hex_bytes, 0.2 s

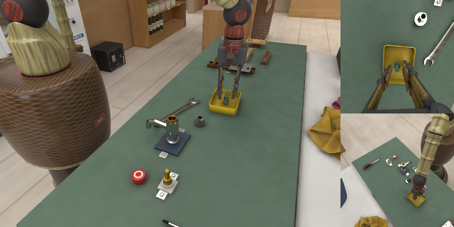R 195 429 733, 0 100 0, -97 0 25, 32. Camera 1302, -2 58 82, 100 4 0

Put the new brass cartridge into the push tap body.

7FE7FF748800800800C27
